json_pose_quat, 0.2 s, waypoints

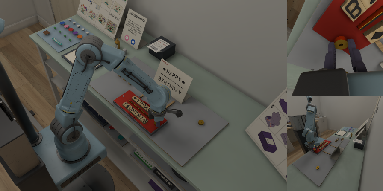R 382 -262 48, 0 -1 -100, 57 82 -1, 24. Camera -190 -774 1087, 46 49 -74, 73 -68 0
{"arm": {"position": [0.382, -0.262, 0.048], "rotation": [0.001, 0.297, 0.955, -0.004], "gripper": 0.024}}

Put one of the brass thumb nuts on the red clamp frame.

{"arm": {"position": [0.378, -0.259, 0.048], "rotation": [0.001, 0.430, 0.903, -0.004], "gripper": 0.014}}
